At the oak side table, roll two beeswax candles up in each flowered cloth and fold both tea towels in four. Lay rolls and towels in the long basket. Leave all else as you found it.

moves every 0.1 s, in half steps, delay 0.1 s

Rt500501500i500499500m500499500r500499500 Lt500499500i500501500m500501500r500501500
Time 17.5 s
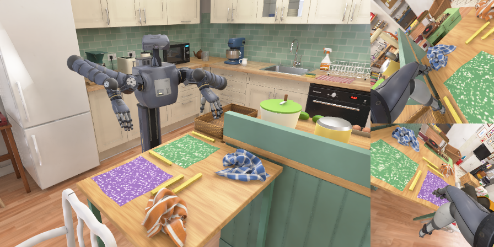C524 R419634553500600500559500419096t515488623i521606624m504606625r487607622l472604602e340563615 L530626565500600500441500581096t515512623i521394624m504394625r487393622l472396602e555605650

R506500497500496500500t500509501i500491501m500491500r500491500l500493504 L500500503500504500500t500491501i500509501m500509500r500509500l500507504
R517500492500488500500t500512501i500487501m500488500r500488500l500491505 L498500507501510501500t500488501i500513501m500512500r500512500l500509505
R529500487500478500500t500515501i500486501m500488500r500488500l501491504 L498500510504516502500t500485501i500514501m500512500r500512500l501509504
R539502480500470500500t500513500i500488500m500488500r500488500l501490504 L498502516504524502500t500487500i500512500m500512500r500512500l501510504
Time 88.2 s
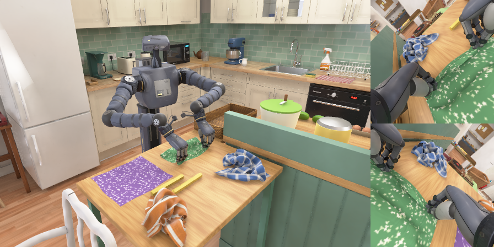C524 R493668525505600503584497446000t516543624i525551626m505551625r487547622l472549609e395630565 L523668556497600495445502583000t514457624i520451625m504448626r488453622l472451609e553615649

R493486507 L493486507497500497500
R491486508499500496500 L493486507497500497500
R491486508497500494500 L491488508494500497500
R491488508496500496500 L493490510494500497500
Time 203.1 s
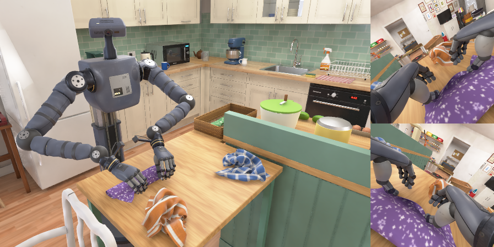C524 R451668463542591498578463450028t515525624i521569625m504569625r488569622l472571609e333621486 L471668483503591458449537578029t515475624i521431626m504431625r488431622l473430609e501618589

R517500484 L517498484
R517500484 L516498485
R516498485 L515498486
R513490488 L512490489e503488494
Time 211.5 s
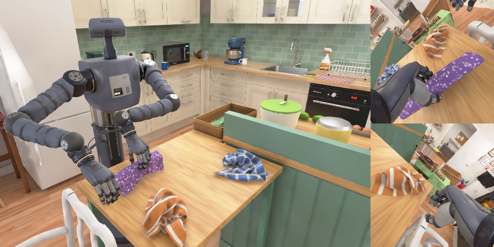C524 R434644420515598490581483444028t515525624i521569625m504569625r488569622l472571609e335598473 L445654486500600500428500569041t517485625i521429626m503430626r488431622l473434609e481608564

L507476516
L508480514
L505482511l500501500
L504486510e510488502
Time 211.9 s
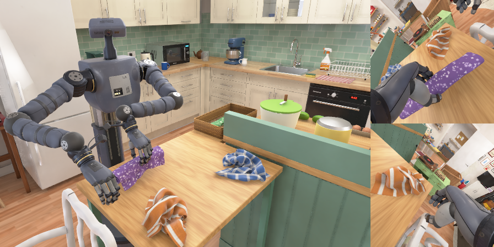C524 R434644420515598490581483444028t515525624i521569625m504569625r488569622l472571609e335598473 L446650489500600500428500569041t517485625i521429626m504430626r488432622l473435609e485606565

L503492509e511482500
L501496504
hold
hold
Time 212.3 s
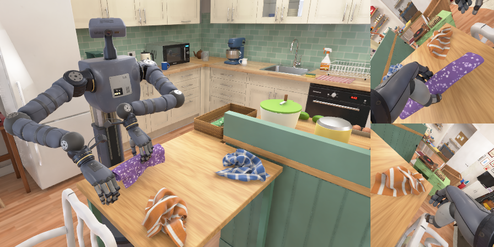C524 R434644420515598490581483444028t515525624i521569625m504569625r488569622l472571609e335598473 L447649490500600500428500569041t517485625i521429626m504430626r488432622l473435609e486604565

hold
hold
hold
L507490516
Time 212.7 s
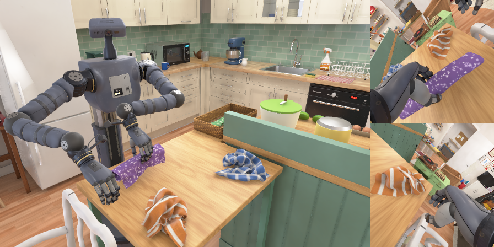C524 R434644420514598490581483444028t515525624i521569625m504569625r488569622l472571609e335598473 L447649490500600500427500569041t517485625i521429626m504430626r488432622l473435609e486604565

L516480532e531478515
L527472546501502501500e547462524
L534464559e554470537
L536464565503502503500e554482545
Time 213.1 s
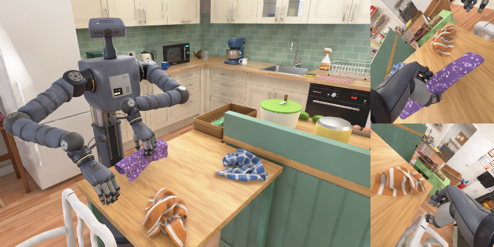C524 R434644420515598490581483444028t515525624i521569625m504569625r488569622l472571609e335598473 L451644498499600500428499569041t517485625i521429626m504430626r488432622l473435609e492600569

L538466566
L539468565504502502500
L539470565e549470552
L540476566504500502500e551456557
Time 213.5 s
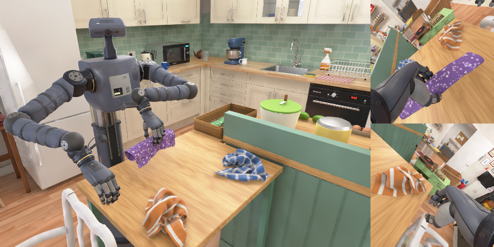C524 R434644420515598490581483444028t515525624i521569625m504569625r488569622l472571609e335598473 L460637512498600502429497570041t517485625i521429626m504430626r488432622l473435609e504597579

L542482568e546470564
L543486569503500503500e540488572
L543492569e536494576
L545494568
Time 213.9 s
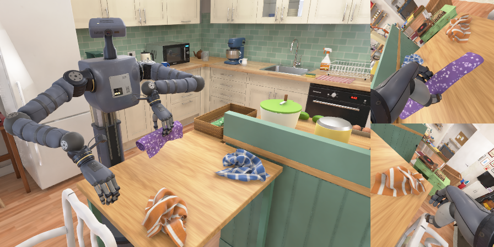C524 R434644420515598490581483444028t515525624i521569625m504569625r488569622l472571609e335598473 L471633529496600504429495570041t517485625i521429626m504430626r488432622l473435609e517590598

L545492568503500500500
L543492569504500502500
L542494568503500503500
L545496568
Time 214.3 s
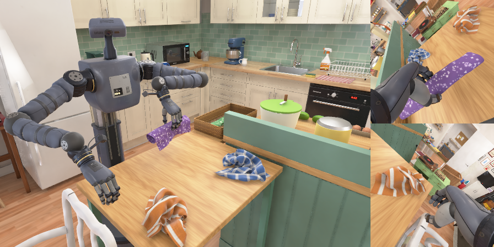C524 R434644420515598490581483444028t515525624i521569625m504569625r488569622l472571609e335598473 L481632544495600505429493570041t517485625i521429626m504430626r488432622l473435609e522589618

L546496566501500501500e508486605
L546494566e501478606
L546494566503500500500e491490602
L546496566
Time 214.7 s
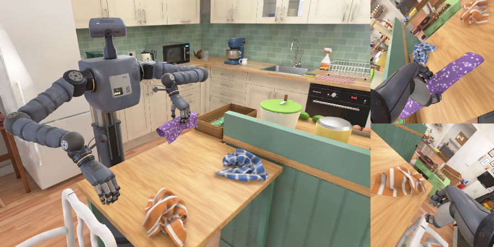C524 R434644421515598490581483444028t515525624i521569625m504569625r488569622l472571609e335598474 L490631557494600506429492570041t517485625i521429626m504430626r488432622l473435609e523587635

L548498565501500501500
L550498565503500503500
L552498564
L550498562
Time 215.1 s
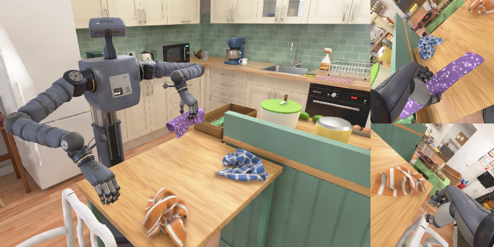C524 R434644421515598490581483444028t515525624i521569625m504569625r488569622l472571609e335598474 L503630573493599507429490570041t517485625i521429626m504430626r488432622l473435609e516583664

L550498562501500501500
L553498562
L553500562501500501500
L553500562
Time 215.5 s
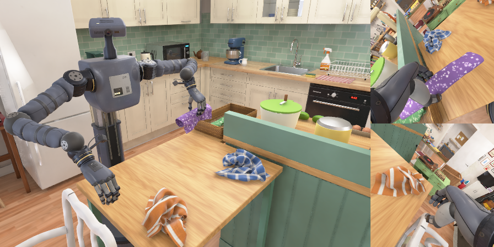C524 R434644421515598490581483444028t515525624i521569625m504569625r488569622l472571609e335598474 L515630587492599508430488570041t517485625i521429626m504430626r488432622l473435609e505578682

L553498562501500501500
L552498561
L553498560501498501500
L553500560504498502500
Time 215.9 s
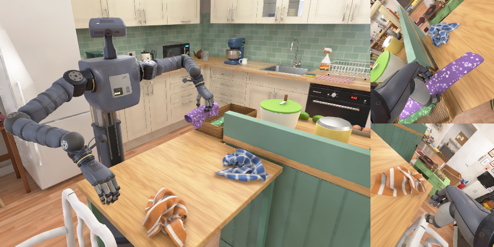C524 R434644421515598490581483444028t515525624i521569625m504569625r488569622l472571609e335598474 L526630599491599509430487570041t517485625i521429626m504430626r488432622l473435609e497575690

L555500561e471496525
L555498561501500501500
L555498558
L555500558501500501500
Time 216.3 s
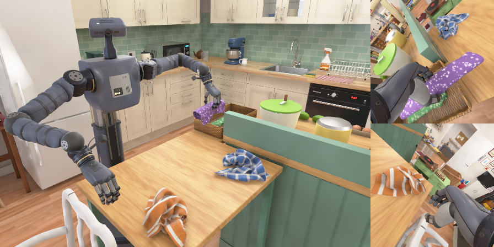C524 R434643421515598490581483444028t515525624i521569625m504569625r488569622l472571609e335598474 L540630614489599511430485569041t517485625i521429626m504430626r488432622l473435609e490573696

L556500560
L556502560503500500500
L555504558
L555506558
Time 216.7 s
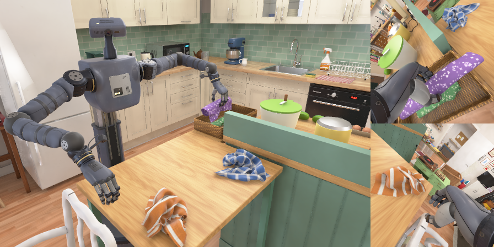C524 R434644421515598490581483444028t515525624i521569625m504569625r488569622l472571609e335598474 L553631627489599512430484569041t517485625i521429626m504430626r488432622l473435609e488572697

L553512557501500501500
L548522545
L540530534
L529530522
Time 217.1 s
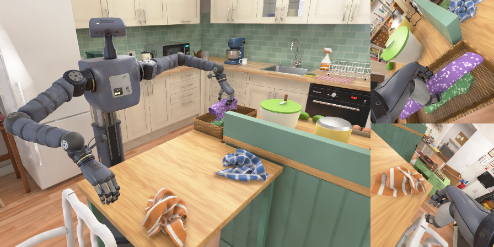C524 R434643421515598490581482444028t515525624i521569625m504569625r488569622l472571609e335598474 L563635637488599512430483569041t517485625i521429626m504430626r488432622l473435609e490572696

L517526512
L506514503
hold
L499498499
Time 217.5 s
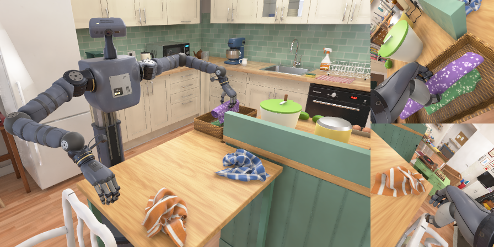C524 R434644421514598490581483444028t515525624i521569625m504569625r488569622l472571609e335598474 L566639639488599512430483569041t517485625i521429626m504430626r488432622l473435609e492573695

hold
hold
hold
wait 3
L497506503500502500500
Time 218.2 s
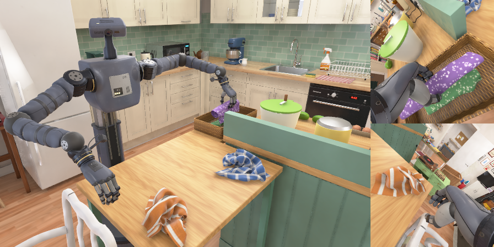C524 R434644421514598490581483444028t515525624i521569625m504569625r488569622l472571609e335598473 L566639639488599512430483569041t517485625i521429626m504430626r488432622l473435609e492573695

L496516504500504500500
L496528504500504500500
L494536503500504500500
L494538503500504500500
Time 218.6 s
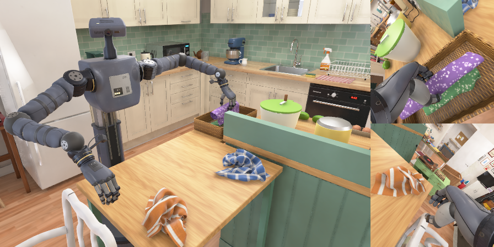C524 R434644421514598490581483444028t515525624i521569625m504569625r488569622l472571609e335598473 L565645640489599513432483571041t517485625i521429626m504430626r488432622l473435609e492573695

L497536503500504500500
L499536501
L500538500500502500500
L503538497
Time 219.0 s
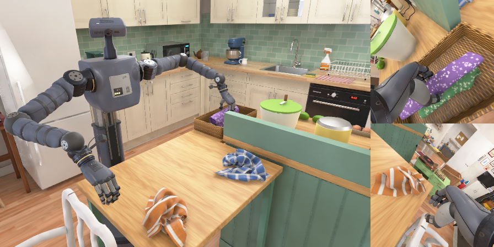C524 R434644421514598490581483444028t515525624i521569625m504569625r488569622l472571609e335598473 L565654640489599513434483573041t517485625i521429626m504430626r488432622l473435609e494574693

L504536493
L510530488499500499500
L519522482
L523516478497500497500
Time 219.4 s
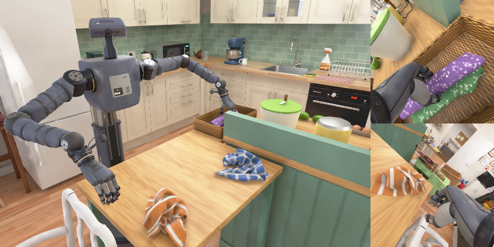C524 R434644421514598490581483444028t515525624i521569625m504569625r488569622l472571609e335598473 L567661637489599512434484573041t517485625i521429626m504430626r488432622l473435609e498576690

L525514477495500494500
L522514479493500493500
L519512482493500493500
L515508486495500494500
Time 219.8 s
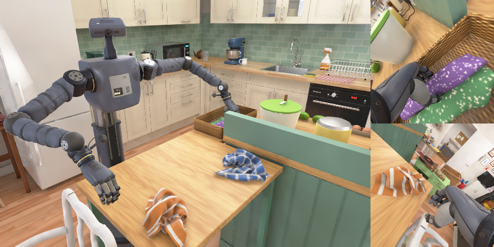C524 R434644421514598490581483444028t515525624i521569625m504569625r488569622l472571609e335598474 L572664633493599508433489574041t517485625i521429626m504430626r488432622l473435609e501578687

L510506490496500496500
L504502493497500497500
hold
L499498501
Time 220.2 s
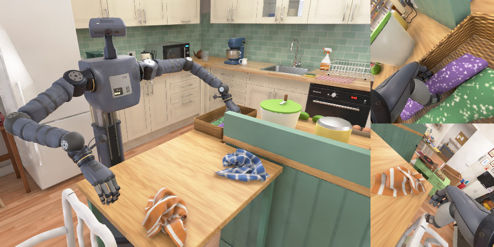C524 R434644421514598490581483444028t515525624i521569625m504569625r488569622l472571609e335598474 L574665631495600505433493574041t517485625i521429626m504430626r488432622l473435609e502579685

hold
hold
L500500500
L501504499499500499500
L503508497
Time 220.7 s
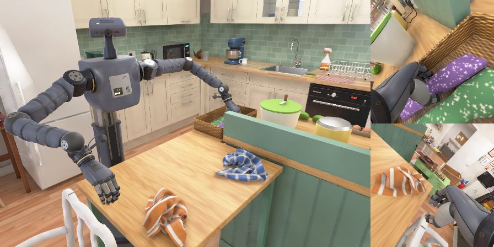C524 R434644421514598490581483444028t515525624i521569625m504569625r488569622l472571609e335598473 L574665631496600505433493574041t517485625i521429626m504430626r488432622l473435609e502579685

L503508497499500499500
L503508497
L501510499499500499500
L503510497497500497500
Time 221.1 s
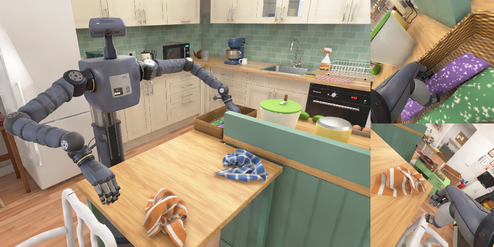C524 R434644421514598490581483444028t515525624i521569625m504569625r488569622l472571609e335598473 L575667630497600504433495574041t517485625i521429626m504430626r488432622l473435609e503580685

L503510497
L499498501501500501500
hold
hold
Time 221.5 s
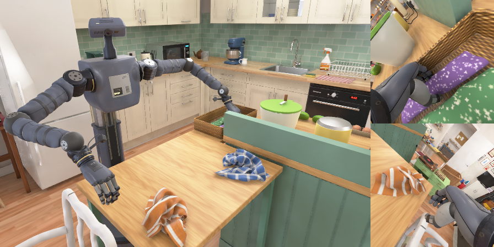C524 R434644420515598490581483444028t515525624i521569625m504569625r488569622l472571609e335598474 L575668630497600504433496574041t517485625i521429626m504430625r488432622l473435609e503580685

hold
hold
L500500500
Lt499481497i500510498r500501500
Lt499487498i500504498m500500499r500497500l500494500
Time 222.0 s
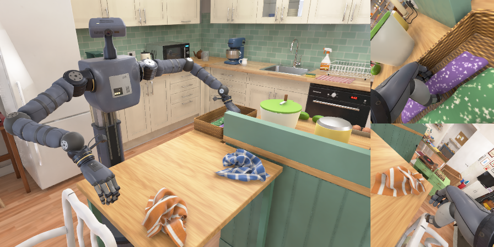C524 R434644421514598490581483444028t515525624i521569625m504569625r488569622l472571609e335598473 L575668630497600504433495574041t517485625i521429626m504430625r488432622l473435609e503580684

Lt498497499i500495499m500493500r500490500l500486500
Lt498503500i500489500m500488500r500488500l500486500
Lt499505500i500490500m500489500r500489500l501489499
L500500500i500493500m500494500l500493500
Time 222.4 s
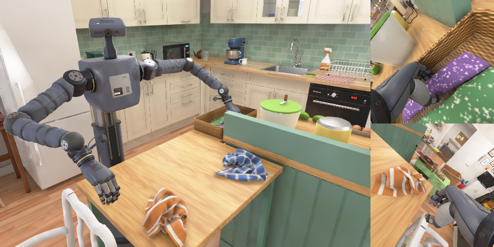C524 R434644421514598490581483444028t515525624i521569625m504569625r488569622l472571609e335598473 L575668630497600504433495574050t515486624i521421626m504421625r488422622l473422610e503580684

Lt500502500i500498500l500495500
hold
hold
hold
L500490500
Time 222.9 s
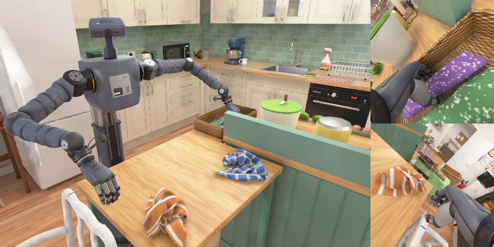C524 R434644421514598490581483444028t515525624i521569625m504569625r488569622l472571609e335598473 L575668630497600504433495574057t515489625i521417626m504418625r488417622l473416609e503580684

L499476501
L499462501497500500500
L497452503
L496450501497500497500
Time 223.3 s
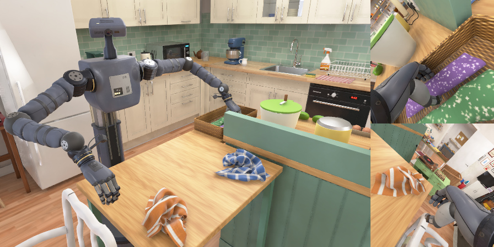C524 R434644421514598490581483444028t515525624i521569625m504569625r488569622l472571609e335598473 L575662630497600502433496574057t515489625i521417626m504418625r488417622l473416609e501578687

L496450501
L493450501497500497500
L490450501
L486452500497500500500
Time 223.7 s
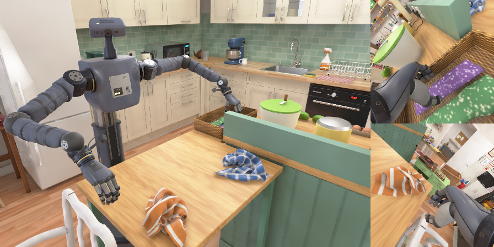C524 R434644421514598490581483444028t515525624i521569625m504569625r488569622l472571609e335598473 L573651631499600501433499574057t515489625i521417626m504418625r488417622l473416609e496575691

L480454497497500500500
L473458495
L468464489
L466472488500500500500
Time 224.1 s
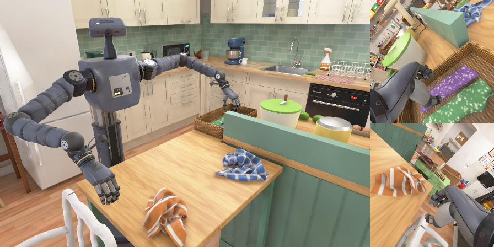C524 R434644421514598490581483444028t515525624i521569625m504569625r488569622l472571609e335598474 L568641630500600499433500574057t515489625i521417626m504418625r488417622l473416609e491572695

L468478489
L473486489
L480492491
L490496495
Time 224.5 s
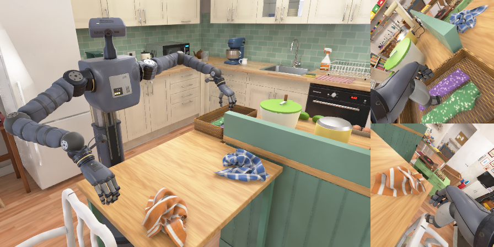C524 R434644421515598490581483444028t515525624i521569625m504569625r488569622l472571609e335598473 L562636627500600500433500574057t515489625i521417626m504418625r488417622l473416609e488570697

hold
hold
L483496488t500495500i500504500m500504500r500504500l500503500
L464492473t500487500i500512500m500512500r500512500l500511500
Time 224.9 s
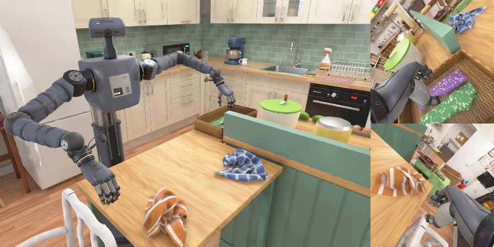C524 R434644421514598490581483444028t515525624i521569625m504569625r488569622l472571609e335598473 L561636627500600500433500574057t515489625i521417626m504418625r488417622l473416609e488570697

L447486459i500512500m500512500r500512500l500511500e488500508
L434484447500498500500t500496499i500502499m500501499r500506500l500506500
L430486440t501487497i500506498m500503499r500503500l500503500
L430490437t500499500i500502500m500501500
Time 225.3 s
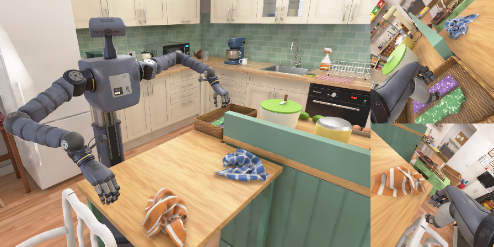C524 R434643421515598490581482444028t515525624i521569625m504569625r488569622l472571609e335598474 L548633617500600500432500573036t515478624i521427625m504427625r488429622l473426609e486569699

L431494433500498500500t501490498i500508499m500506499
L434496430t501483495i499511498m500507499
L438500429501498501500t500499500i499500500m500500501
L441504426t499510502i500495501m500498501
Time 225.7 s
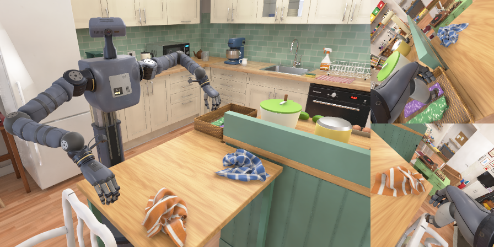C524 R434644421514598490581483444028t515525624i521569625m504569625r488569622l472571609e335598474 L533632602501600500431500573012t516462621i521438623m504434624r488430622l473428609e492571695

L446510422499496501500t499514504
L450512421
L454514419500496500500i500499501
L457516417500494500500
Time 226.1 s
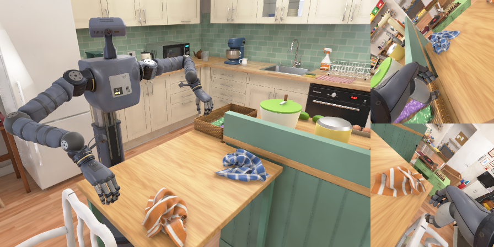C524 R434644421514598490581483444028t515525624i521569625m504569625r488569622l472571609e335598474 L522634587500600500430500571030t515475624i521431625m504431625r488430622l473428609e502577686

L459516415500494500500
L461516415500496500500e555544396
L461518415500496500500e548536394
L463516414500496500500
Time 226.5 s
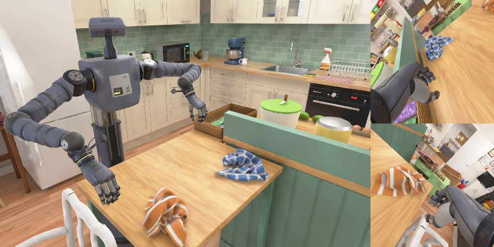C524 R434644421514598490581483444028t515525624i521569625m504569625r488569622l472571609e335598474 L512637569500600500427500568031t515476625i521431626m504430625r488430622l473428609e515587665

L466516414500496500500
L467518413500496500500
L470518413500496500500
L473518413499496501500
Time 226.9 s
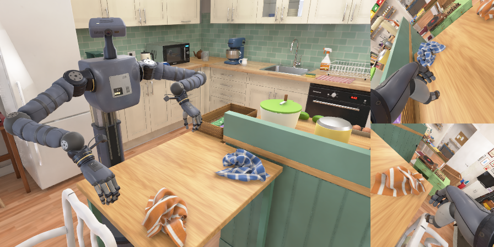C524 R434644421514598490581483444028t515525624i521569625m504569625r488569622l472571609e335598473 L504641550500600500425500566031t515476625i521431626m504430625r488430622l473428609e521596639

L477518412e493520402
L481518410497496500500e489514406
L486516409497496500500
L489518409499496501500
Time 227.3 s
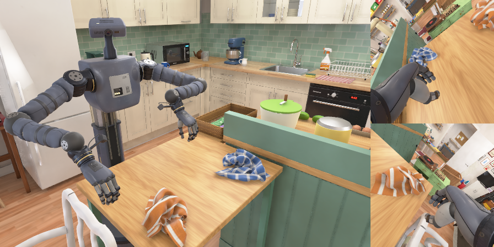C524 R434644421514598490581483444028t515525624i521569625m504569625r488569622l472571609e335598473 L498645530499600499423500564031t515476625i521431626m504430625r488430622l473428609e519601617

L491518418497498503500
L494514429496498501500
L496510443
L498508460497498500500
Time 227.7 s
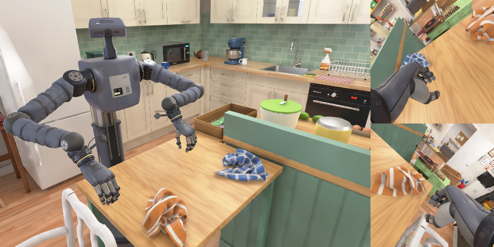C524 R434644420514598490581483444028t515525624i521569625m504569625r488569622l472571609e335598473 L496649511498600498421499562031t515476625i521431626m504430625r488430622l473428609e514604600

L501504480
hold
hold
hold
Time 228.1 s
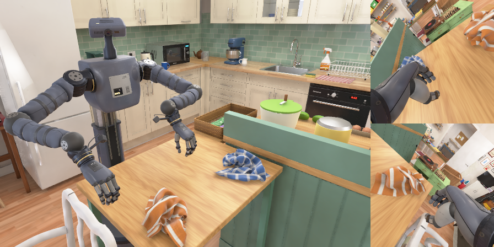C524 R434644420514598490581483444028t515525624i521569625m504569625r488569622l472571609e335598473 L496650505498600497421500561031t515476625i521431626m504430625r488430622l473428609e512605596

B500500499
B502500490
B505500473
R497500497 L497500497 B507500455
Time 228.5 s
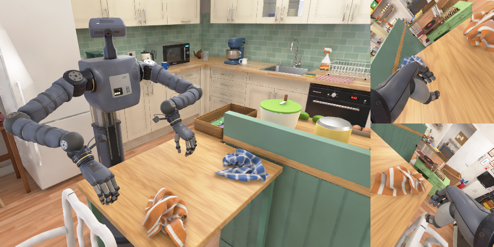C524 R432643420514598490580483443028t515525624i521569625m504569625r488569622l472571609e334598474 L495650504498600497421500562031t515476625i521431626m504430625r488430622l473428609e512605595

B509500444
R494502497 L496500496 B510499441
B509500445
B507500457
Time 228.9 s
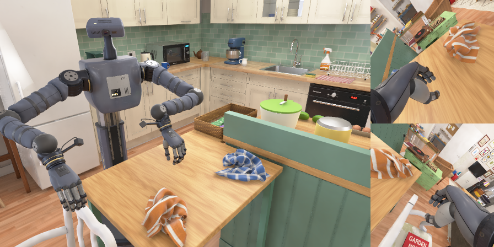C524 R405644412513598488570483431028t515525624i521569625m504569625r488569622l472571609e317598481 L480650485497600497432500574031t515476625i521431626m504430625r488430622l473428609e511605572

B505500473
R504496504
R506498503 L504500504
hold
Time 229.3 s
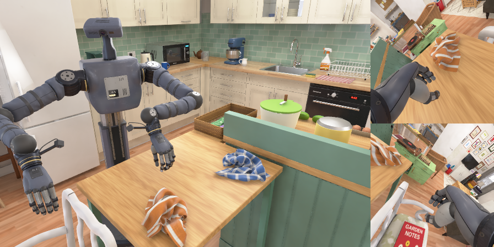C524 R389644410512598487564482425028t515525624i521569625m504569625r488569622l472571609e308598487 L471650476497600498439500580031t515476625i521431626m504430625r488430622l473428609e510605559

hold
hold
hold
L493504493500496500500
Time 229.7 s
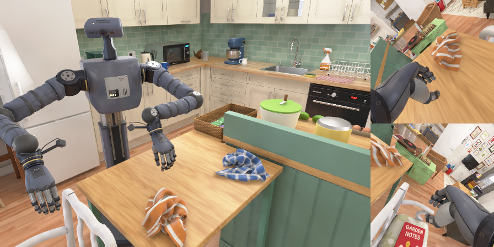C524 R390644410512598487564483425028t515525624i521569625m504569625r488569622l472571609e308598487 L472650477497600498439500579031t515476625i521431626m504430625r488430622l473428609e510605560

L489510486500492500500
L482516475500490500500
L480520467499488501500
L480522464499486501500
